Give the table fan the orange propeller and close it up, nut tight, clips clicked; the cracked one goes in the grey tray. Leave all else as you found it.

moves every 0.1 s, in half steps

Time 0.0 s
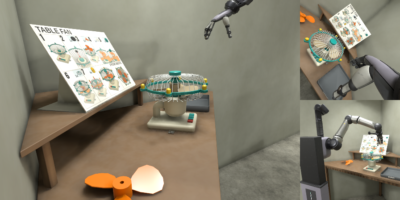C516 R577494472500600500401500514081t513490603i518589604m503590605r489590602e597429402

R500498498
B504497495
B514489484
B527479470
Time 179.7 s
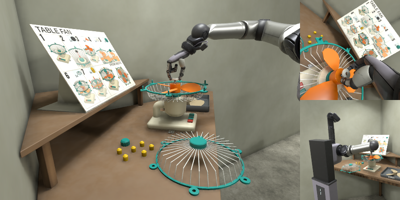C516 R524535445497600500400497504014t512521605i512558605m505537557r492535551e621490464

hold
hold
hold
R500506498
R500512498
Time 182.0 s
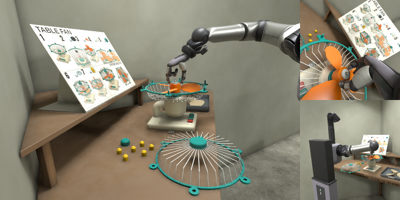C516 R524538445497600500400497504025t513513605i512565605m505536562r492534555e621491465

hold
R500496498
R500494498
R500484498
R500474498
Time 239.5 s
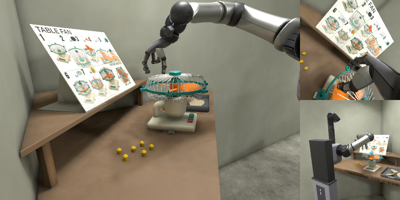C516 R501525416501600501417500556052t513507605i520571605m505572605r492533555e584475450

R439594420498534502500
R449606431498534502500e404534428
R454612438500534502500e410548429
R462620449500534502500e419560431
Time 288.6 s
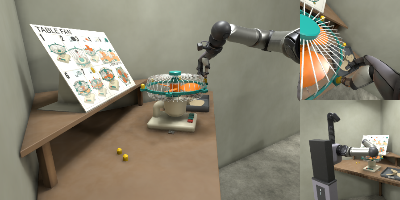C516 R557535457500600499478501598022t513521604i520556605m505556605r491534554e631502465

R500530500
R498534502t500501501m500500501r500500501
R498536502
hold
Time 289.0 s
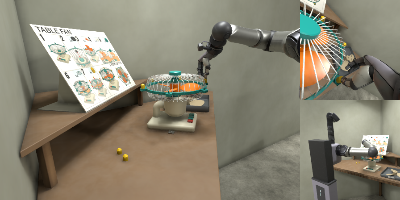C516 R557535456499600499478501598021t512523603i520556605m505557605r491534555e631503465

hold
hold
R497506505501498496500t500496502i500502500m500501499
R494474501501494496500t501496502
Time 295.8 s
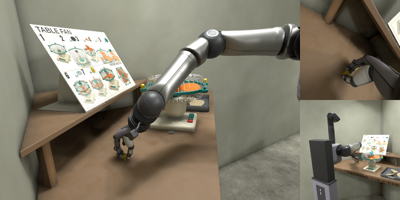C516 R476583378501600500416501554008t513530603i520549605m506551605r491534553e548503408

Ri499491497m499493497r500500498
Rr500500498
Rr500500498
Rr500500498
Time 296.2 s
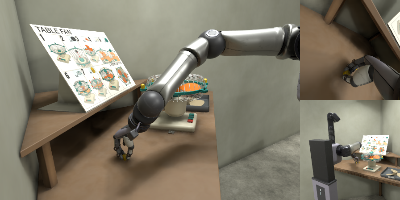C516 R476583378501600500416501554007t512530603i520549605m505551604r491534550e548503408

hold
Rr500501498
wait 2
R502468500500494500500t501514495r500501499
R504436501500486500500e508460529
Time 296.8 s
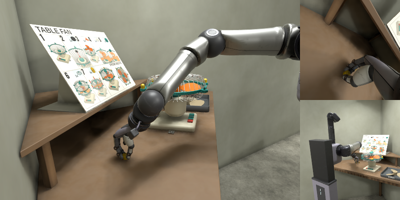C516 R476581378501600500415501552007t512530603i520549605m505551604r491535548e548502408

R513400506500474502500e520430554
R526384512500462500500e531420570
R540376520500456500500e547410584
R553380528500454500500e561414592
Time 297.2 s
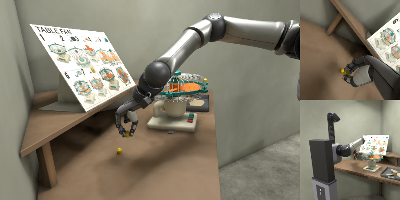C516 R481562381500600500406500533007t512530603i520548605m505551604r491536548e553489419

R568386536500452500500e573422596
R577394543500452498500e584434598
R586402548500452498500e596448599
R592410549500452498500e604462597
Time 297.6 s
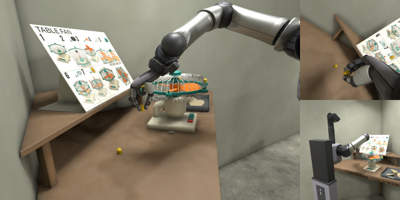C516 R493544388500600500400500506007t512530603i520548605m505551604r491536548e566477435

R597420552500452498500e611478594
R601426553500454498500e619492591
R604434557500454498500e622510585
R608438558500452500500
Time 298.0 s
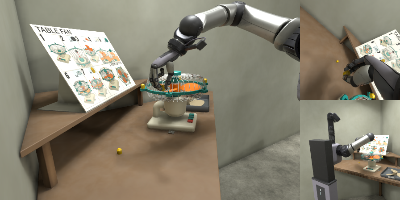C516 R510532398500600500402500479007t512530603i520548605m505551604r491536548e586475451

R610446560500452498500
R613454562500452498500
R615464561500452498500
R615474563500452498500
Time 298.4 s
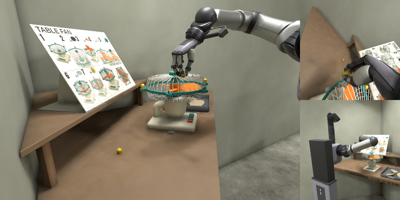C516 R529524409500600500412500453007t511530603i520548605m505551604r491536548e608482462

R615490563500452498500
R608510560500454498500
R584532544500460498500
R553546528502470498500
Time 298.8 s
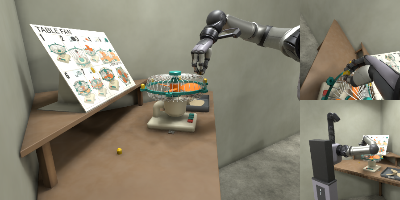C516 R546526418499600500427499432007t511530603i520548605m505551604r491536548e626497465

R526550512501480496500
R509542505
R502528500t503513496i498491497r500501499
hold
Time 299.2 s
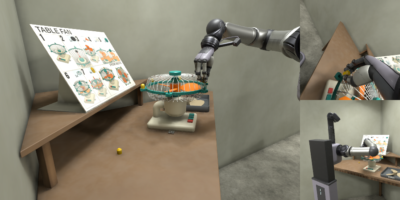C516 R548533419501600500431501428007t512530604i520548605m505551604r491536547e629501465

hold
hold
hold
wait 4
R498500498t503514494m500494498
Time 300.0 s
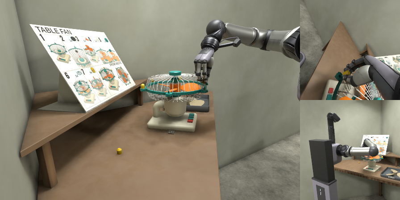C516 R548533419501600500431501428007t512530604i520548605m505551604r491537547e629501465

hold
hold
hold
R500508498
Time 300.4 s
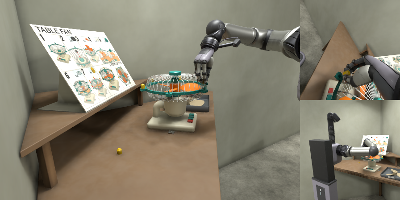C516 R548533419501600500431501428007t512530603i521548605m505551605r491537547e629501465

R499516496
R499522496
R499522496
R500520498
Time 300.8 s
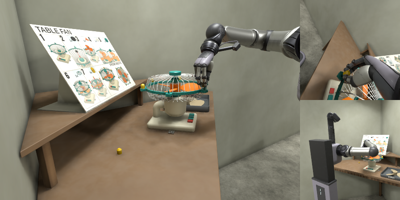C516 R548537419501600500431501428007t512530603i521548605m505551605r491537547e630502465

R500516498
hold
R498506498
hold
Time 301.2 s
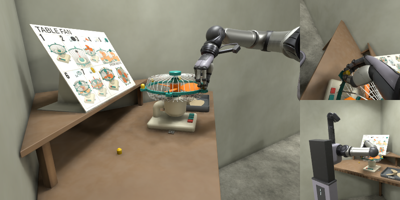C516 R548539419501600501431501428007t512530603i520548605m505550605r491537547e630502465

Rt502514496i497491496
hold
hold
Rt501508497i500495498m500498499
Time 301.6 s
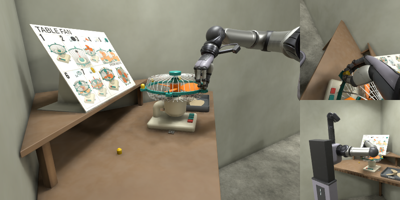C516 R548539419501600500431501428007t512529604i519548605m505550605r491537547e630502465

R498500498t500501499i501500500m500501500
Rt500499499i501502500m500502500
R500494498t500498500i500503500m500503500
R500478498t500497500i500504500m500504500
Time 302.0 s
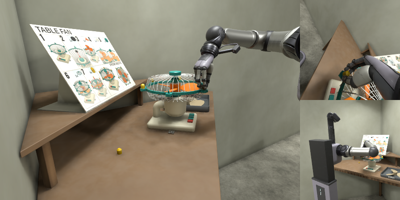C516 R548538419501600500431501428012t512527604i520550605m505553605r491537547e630502465

R497462496t500496500i500506500m500504500r500499502
R488466486i500505500r500498505
R478480477r500498505
R476502477i500502500m501501500r500498505
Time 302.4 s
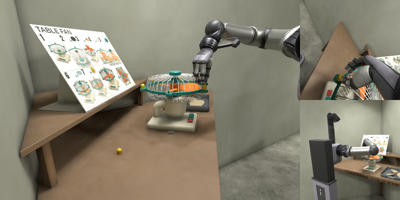C516 R546534417501600501431501428020t512523604i520556605m505556605r491534551e627499465

R483518484t501499501r500499504
R493526491
R497526494r500500502
R499532496500498500500
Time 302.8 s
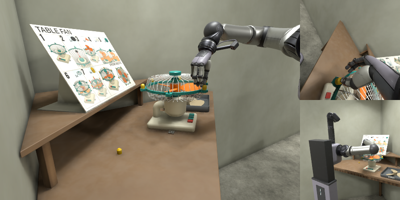C516 R544535416500600501431501428023t512521604i520557605m506556605r491534555e625497465

R498536498
hold
hold
R498536502
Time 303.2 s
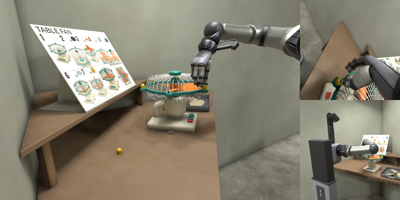C516 R544535416500600502431502427023t511521604i520557605m506556605r491534555e624497465

Rt502502501
Rt503502501
R498536500
R496520501496504501500t503500501i500501500m500502500
R496490499496510501500
R483462495496522501500t503499501
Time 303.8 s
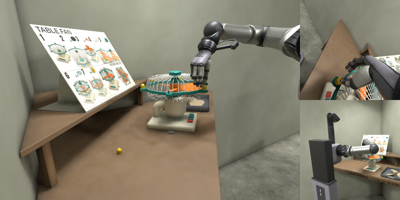C516 R544535416502600502429503430024t513521605i520557605m506558605r491534555e624497465

R463434485496534503500t503499501
R441428475498544502500t500499500e448446494
R418450464498548502500t498500499
R401480460500550502500
